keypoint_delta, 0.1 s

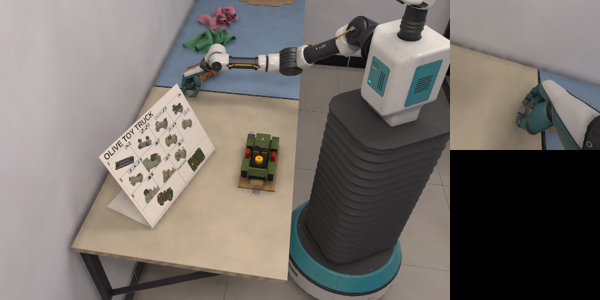R -165 1077 1473, -12 95 -29, -92 0 39, 16, tips 15 26 124, 15 68 126, 6 44 74, -10 40 66, -21 39 60. Base. Camera 1877, -1 70 72, 100 1 0

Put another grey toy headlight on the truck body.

R500503498495499502503499499t500500500i500500500m500500500r500500500l500500500 B500500500
